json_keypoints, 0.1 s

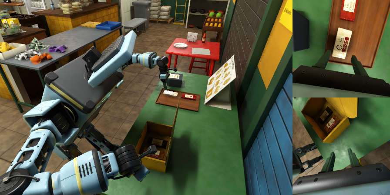R 478 -265 160, -2 46 -89, 88 -41 -23, 40. L 406 545 74, 23 -1 -97, -2 -100 1, 65. Base. Camera 643 -661 810, -26 78 -57, 94 33 1
{"right": {"points": [480.4, -319.6, 266.5, 451.3, -252.3, 166.9, 504.4, -276.8, 152.9]}, "left": {"points": [379.4, 546.3, 191.1, 405.6, 502.6, 74.5, 407.3, 587.2, 73.9]}, "base": [0.0, 0.0, 0.000]}

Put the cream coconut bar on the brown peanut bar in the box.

{"right": {"points": [480.5, -319.9, 266.3, 451.4, -252.5, 166.7, 504.5, -277.0, 152.7]}, "left": {"points": [384.8, 545.9, 187.1, 411.0, 500.7, 70.5, 412.8, 588.3, 69.9]}, "base": [-0.1, 0.0, 0.000]}
